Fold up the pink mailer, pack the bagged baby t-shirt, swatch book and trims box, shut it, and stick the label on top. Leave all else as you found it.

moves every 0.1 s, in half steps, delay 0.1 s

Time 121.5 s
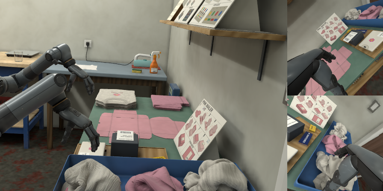C515 R452615499500600501599500487096t517487622i529606624m506607625r482607621e381593429 L425603628499600500401499513096t517513622i529394623m506393625r482393621e331606655

hold
R500494500 L500494500
R500480500e500482500 L500482500e500482500
R500464500e500464500 L500464500e500464500
R498454501e500454500 L497452499e500456500
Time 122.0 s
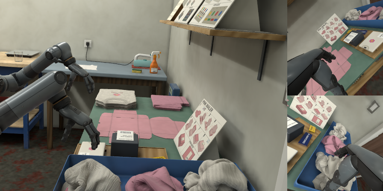C515 R452612499500600501599501487096t517487622i529606624m506607625r482607621e381591430 L425600628499600500401499513096t517513622i529394623m506393625r482393621e331604656

R497448499e500452500 L497448499e503454501
R500452500e500456500 L500454500e503456501
R502462499e500462500 L502462499e500462500
R500470500e499464498 L500468500e497462499
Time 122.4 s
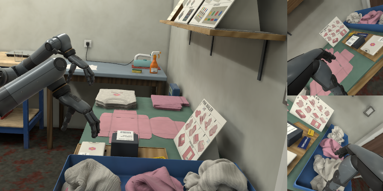C515 R452602499500600501599500487096t517487622i529606624m506607625r482607621e381581430 L425590628499600500401499513096t517513622i529394623m506393625r482393621e332594656

R500480500e499474498 L500480500e493472499
hold
hold
hold
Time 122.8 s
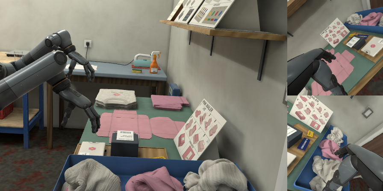C515 R452598499500600501599500487096t517487622i529606624m506607625r482607621e381576430 L425586628499600500401499513096t517513622i529394623m506393625r482393621e331589655

hold
hold
B500500498
B500500493
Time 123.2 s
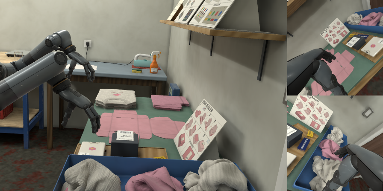C515 R452598499500600501599500487096t517487622i529606624m506607625r482607621e381576430 L425586628499600500401499513096t517513622i529394623m506393625r482393621e331589655

B500500486
B500500477
R498500496 B500500470
L501498497 B500500463
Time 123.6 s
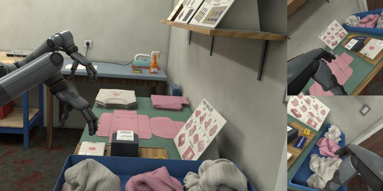C515 R450598493500600500598500482096t517487622i529606624m506607625r482607621e378576427 L430586623499600500402499518096t517513622i529394623m506393625r482393621e335589655

B500500457
L501500497 B500500452
R501500497 B500500446
B500500440
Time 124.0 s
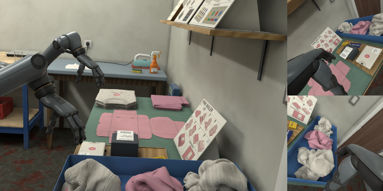C515 R444598473500600501595500469096t517487622i529606624m506607625r482607621e363576419 L441586605499600500405499531096t517513622i529394623m506393625r482393621e351589650

B500500435
B500500431
R497500499 B500500427
L499498498 B500500423
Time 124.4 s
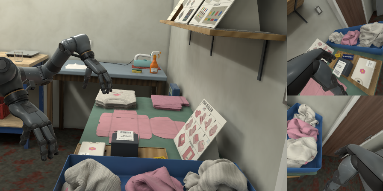C515 R429598447500600501587501451096t517487622i529606623m506607625r482607621e341576410 L453586577499600500413499549096t517513622i529394623m506393625r482393621e374588640

B500500420
B500500419
B500500417
B500500416
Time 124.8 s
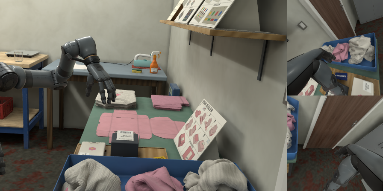C515 R405598420500600501573501431096t517487622i529606623m506607625r482607621e311576406 L460586540499600500427499569096t517513622i529394623m506393625r482393621e398588621

B500500416
B500500417
B500500418
B500500420
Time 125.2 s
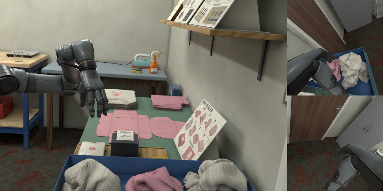C515 R374598399500600501553501415096t517487622i529606623m506607625r482607621e279576410 L458586501499600500447499585096t517513622i529394623m506393625r482393621e418588596

B500500424
B500500427
B500500430
B500500434
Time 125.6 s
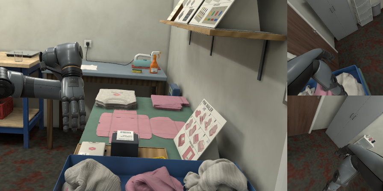C515 R346598389500600501534501406096t517487622i529606623m506607625r482607621e252576420 L449586472499600501466499594096t517513622i529394623m506393625r482393621e430588568

B500500440
L501500502 B500500445
B500500452
R503498501 B500500458
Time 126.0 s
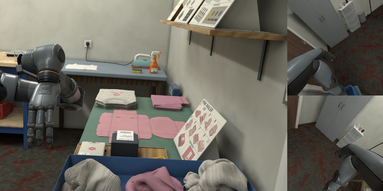C515 R316598384501600501514501401096t517487622i529606624m506607625r482607621e232576433 L433586444500600501486499599096t517513622i529394623m506393625r482393621e435588545

L501500502 B500500465
B500500471
L501500502 B500500478
B500500485
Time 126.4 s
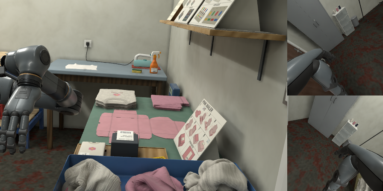C515 R301598384501600501504501400096t517487622i529606624m506607625r482607621e221576442 L424586432500600501496499600096t517513622i529394623m506393625r482393621e435588531

R503500501 L502500504 B500500493
B498500499
B492500501
B484500501
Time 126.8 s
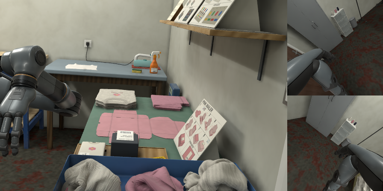C515 R298598385500600501502501400096t517487622i529606623m506607625r482607621e219576445 L422586430500600501498499600096t517513622i529394623m506393625r482393621e435589527

B475500501
B467500501
B460500500
B454500500
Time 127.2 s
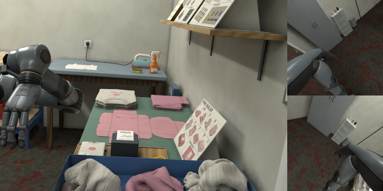C515 R298598397500600501502501400096t517487622i529606623m506607625r482607621e219576455 L422586443500600501498499600096t517513622i529394623m506393625r482393621e435589538

B449500500
B443500500
L499498503 B439500500
B436500500
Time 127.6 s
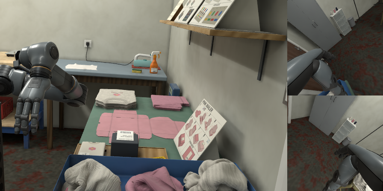C515 R298598420500600501502501400096t517487622i529606623m506607625r482607621e219576477 L422586466500600501498499600096t517513622i529394623m506393625r482393621e435589560

B433500500
B431500500
B429500500
B430500500
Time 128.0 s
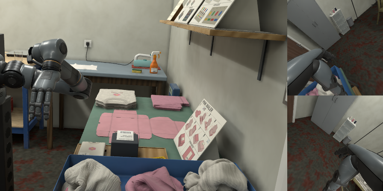C515 R298598450500600501502501400096t517487622i529606623m506607625r482607621e218576506 L421586496500600501498499600096t517513622i529394623m506393625r482393621e434589590

B432500500
B435500501
B438500501
B441500500
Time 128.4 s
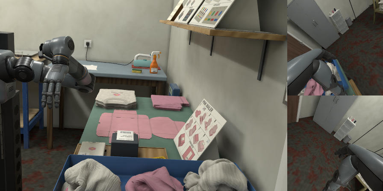C515 R297598480500600500502500400096t517487622i529606623m506607625r482607621e218576536 L421586526500600501498499600096t517513622i529394623m506393625r482393621e434589620

B446500500
B452500500
B459500500
B465500500
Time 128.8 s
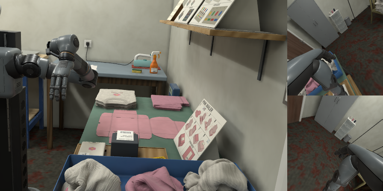C515 R297598504500600500502500400096t517487622i529606623m506607625r482607621e217576561 L420586550500600500498500600096t517513622i529394623m506393625r482393621e433589644

B473500500
B481500500
B489500500
B496500501
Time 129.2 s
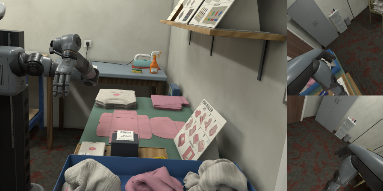C515 R297598515500600500502500400096t517487622i529606623m506607625r482607621e217576573 L420586561500600500498500600096t517513622i529394623m506393625r482393621e433589657

B500500504
B501500511
B500500519
B500500527
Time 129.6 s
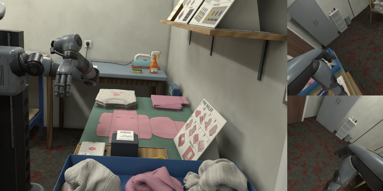C515 R299598514501600501504501400096t517487622i529606623m506607625r482607621e218576573 L422586562500600501496499600096t517513622i529394623m506393625r482393621e433589659

R504498503 L503500505 B500500533
B500500538
B500500544
B500500549
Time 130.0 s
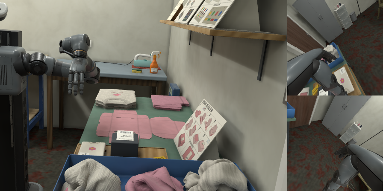C515 R315598514500600501515501401096t517487622i529606623m506607625r482607621e227576565 L432586576500600501485499599096t517513622i529394623m506393625r482393621e433589672

R501498502 L501498502 B500500555
B500500560
R503500501 L501500502 B500500566
B500500570
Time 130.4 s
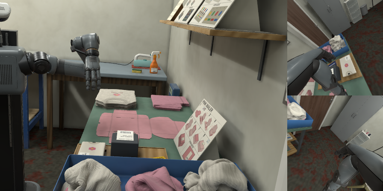C515 R340598518500600501531501405096t517487622i529606623m506607625r482607621e244576553 L445586599499600501469499595096t517513622i529394623m506393625r482393621e429589692

B500500573
B500500576
B500500580
B500500581
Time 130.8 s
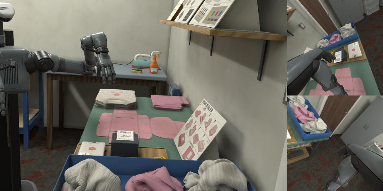C515 R372598530500600501552501415096t517487622i529606623m506607625r482607621e270576542 L455586632499600500448499585096t517513622i529394623m506393625r482393621e419589718

B500500582
B500500584
L499498503 B500500584
B500500584
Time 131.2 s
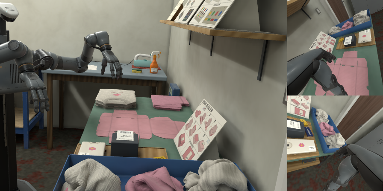C515 R403598550500600501572501430096t517487622i529606623m506607625r482607621e300576537 L458586670499600500428499570096t517513622i529394623m506393625r482393621e401589745

B500500584
B500500583
L499500498 B500500581
B500500578
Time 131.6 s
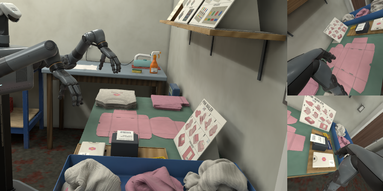C515 R428598578500600501587501451096t517487622i529606623m506607625r482607621e332576539 L451586708499600500413499549096t517513622i529394623m506393625r482393621e377589766

B500500575
B500500571
B500500567
B500500562
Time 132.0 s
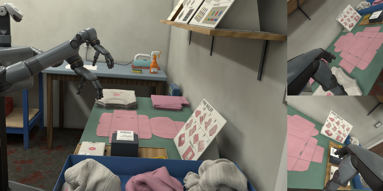C515 R443598607500600501596501472096t517487622i529606623m506607625r482607621e359576548 L437586739499600500404499528096t517513622i529394623m506393625r482393621e351589779

B500500556
B500500551
B500500546
R499500498 L501500497 B500500541
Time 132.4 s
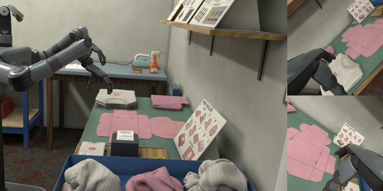C515 R450598631500600500599501488096t517487622i529606623m506607625r482607621e378576559 L422586760499600500401499512096t517513622i529394623m506393625r482393621e330589785

B500500534
R499500498 B500500527
L501498497 B500500521
B500500514
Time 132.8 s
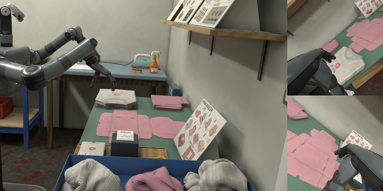C515 R452598646500600500600500498096t517487622i529606623m506607625r482607621e389576568 L411586771499600499400499502096t517513622i529394623m506393625r482393621e316589787

R500500496 B500500507
L502500499
hold
hold
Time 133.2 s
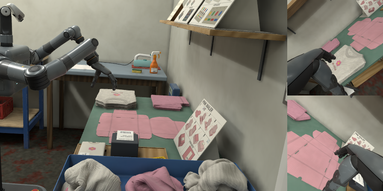C515 R453598648500600500600500500096t517487622i529606623m506607625r482607621e391576570 L409586773499600500400499500096t517513622i529394623m506393625r482393621e312589788

hold
hold
L501500502
L506502506497498499500
L513506516494494497500e508516498
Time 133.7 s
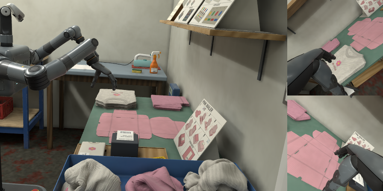C515 R453598648500600500600500500096t517487622i529606623m506607625r482607621e391576570 L410586773499600499400499500096t517513622i529394623m506393625r482393621e313589788

L521514527491490496500e516530496
L531524538486488496500e520538494
L541534544482486496500e529544491
L551546545479484495500e538554487
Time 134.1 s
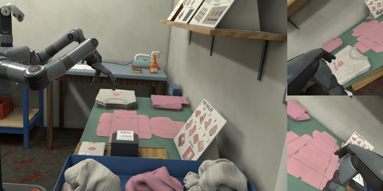C515 R453598648500600500600500500096t517487622i529606623m506607625r482607621e391576570 L415590779503600491400502492096t517513622i529394623m506393625r482393621e316594787

L563560539480482497500e550556483
L576574528479484500500e563556478
L589586510480488501500e574558470
L602594487482490505500e586554461
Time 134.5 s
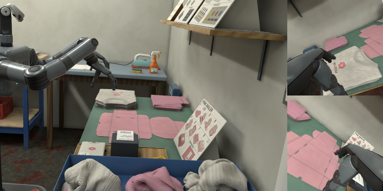C515 R453598648500600500600500500096t517487622i529606623m506607625r482607621e391576570 L430605786505597475402500480096t517513622i529394623m506393625r482393621e327605783

L611596462486494507500e594546455
L617594434491498509500e600536450
L619586408498504510500e603526441
L614570390505508509500e601514435
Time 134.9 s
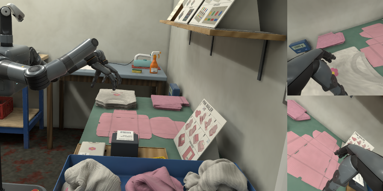C515 R453598648500600500600500500096t517487622i529606623m506607625r482607621e391576570 L454625776499594466403491478096t517513622i529394623m506393625r482393621e348615774

L606556379511510508500e600504432
L597540374517512507500e592494431
L585524374520514503500e584484433
L573510382522514500500e570478436
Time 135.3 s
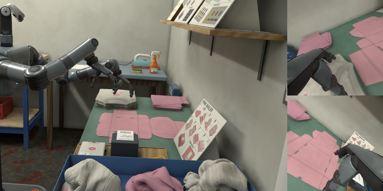C515 R453598648500600500600500500096t517487622i529606623m506607625r482607621e391576570 L474636753490596473402486484096t517513622i529394623m506393625r482393621e370616759

L560500396524514499500e560476441
R498500501 L546492412523512497500
L536490431519510497500
L525490448514508497500
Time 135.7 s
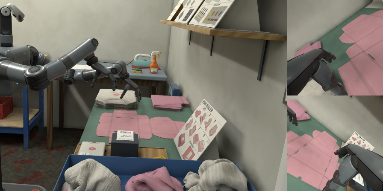C515 R453598648500600500600500500096t517487622i529606623m506607625r482607621e391576570 L489637729488599493401488493096t517513622i529394623m506393625r482393621e384610746

L515492469510504497500
L508494485
hold
L499500498
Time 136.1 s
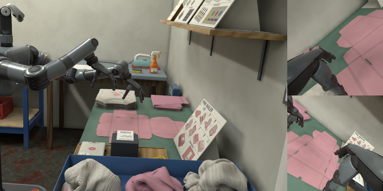C515 R453598648500600500600500500096t517487622i529606623m506607625r482607621e391576570 L492635723489599499401489495096t517513622i529394623m506393625r482393621e388607741

hold
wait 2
R497502508505500502500
R494504519514502506500
R490508532524502508500e498508496
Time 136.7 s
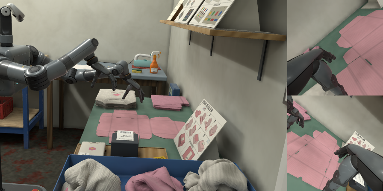C515 R453598648499600501600501500096t517487622i529606623m506607625r482607621e391576570 L492636723489599499401489495096t517513622i529394623m506393625r482393621e388608741

R486508546535504511500e498510501
R483504559546506519500e499520503
R479498568556510525500e498522501
R477490576566516531500e496532500
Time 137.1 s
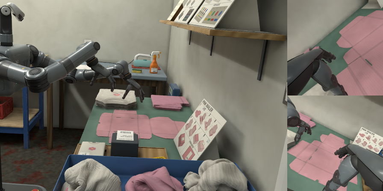C515 R449599660490596527599511498096t517487622i529606623m506607625r482607621e391579570 L492635723489599499401489495096t517513622i529394623m506393625r482393621e388607741

R477474580576520537500e495532498
R481458576583524546500e493536499
R493440567590530559500e492542502
R507422553595536569500e490544503
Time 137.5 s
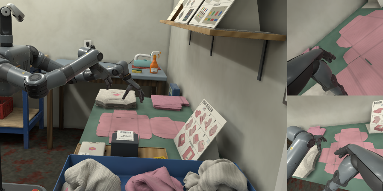C515 R444593678475561575592540498096t517487622i529606623m506607625r482607621e390586570 L492636723489599499401489495096t517513622i529394623m506393625r482393621e388608741

R527414529599540581500e488548502
R553408502604544590500e483552502
R581416469608546601500e481554503
R607440432611544611500e480554504
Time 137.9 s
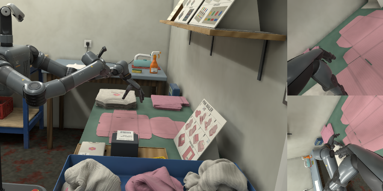C515 R451571686490479597555580523096t517487622i529606623m506607625r482607621e388596571 L492636723489599499401489495096t517513622i529394623m506393625r482393621e388608741

R630474400614546618500e476556506
R643516373617548624500e474556507
R642558353618548621500e475550509
R636582342615550611500
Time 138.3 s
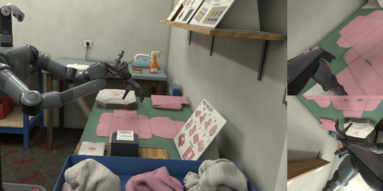C515 R480563664562436546503560580096t517487622i529606623m506607625r482607621e383607572 L492636723489599499401489495096t517513622i529394623m506393625r482393621e388608741

R622590345609552599500
R602602356602556591500
R574618370595556586500
R544632391590554581500
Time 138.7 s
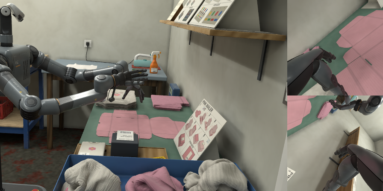C515 R509585628598496479520485597096t517487622i529606623m506607625r482607621e382612576 L492636723489599499401489495096t517513622i529394623m506393625r482393621e388608741

R520642413585554580500
R497638434576554575500e511500521
R484612457565550567500e515490519
R478580471552546561500e522480520
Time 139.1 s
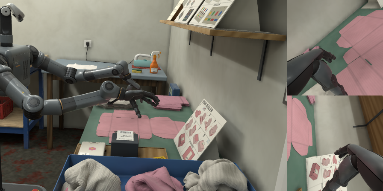C515 R514614609571561465565460564096t517487622i529606623m506607625r482607621e384613580 L492636723489599499401489495096t517513622i529394623m506393625r482393621e388608741

R475550486541538553500e525474521
R473530496533532546500e524474519
R472520506529528541500e521474518
R472514510524522537500e520476517
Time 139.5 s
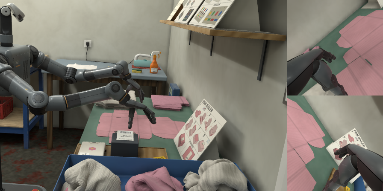C515 R507633605522596482596482522096t517487622i529606623m506607625r482607621e388608584 L492636723489599499401489495096t517513622i529394623m506393625r482393621e388608741

R473508510519516531500e516478514
R476504510514514527500e511482512
R481502510510510519500e509486509
R486502507507506512500
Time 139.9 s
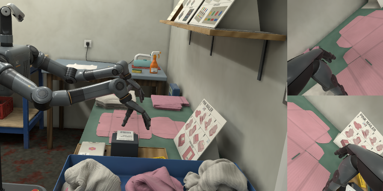C515 R500635608496600496600504507096t517487622i529606623m506607625r482607621e392604587 L492636723489599499401489495096t517513622i529394623m506393625r482393621e388608741

R493500504504502507500
hold
R500500500500500500500
hold
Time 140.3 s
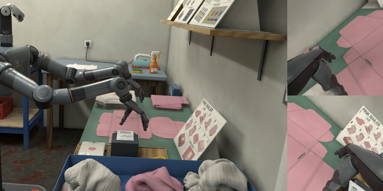C515 R498636609490599500599510505096t517487622i529606623m506607625r482607621e393602588 L492636723489599499401489495096t517513622i529394623m506393625r482393621e388608741

hold
R498510501 L500510500
R498524501 L500524500
R500542500 L500544500
R500552500 L500554500
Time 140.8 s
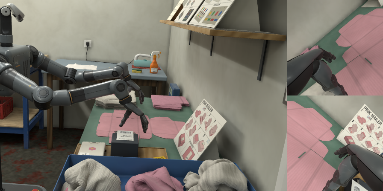C515 R498638609490599500599510505096t517487622i529606623m506607625r482607621e392604588 L492638723489599499401489495096t517513622i529394623m506393625r482393621e388608741

R500546500 L500546500502500499500
R500530500 L500530500
R497514499 L497516499
R498504501
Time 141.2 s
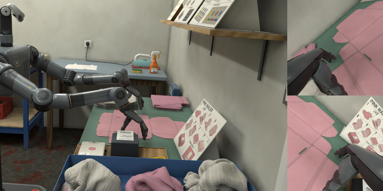C515 R498648609489599499599511505096t517487622i529606623m506607625r482607621e391606589 L492648723489599500401490495096t517513622i529394623m506393625r482393621e386612740

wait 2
R500498500
L500498500
R500498500
R500498500 L500498500
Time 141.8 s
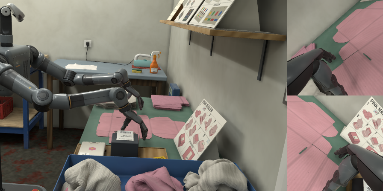C515 R498648609490599500599510505096t517487622i529606623m506607625r482607621e391607589 L492648723490599500401490495096t517513622i529394623m506393625r482393621e386612740

hold
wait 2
R500506500 L498506501
R498514501 L498514501
R498524501 L500524500
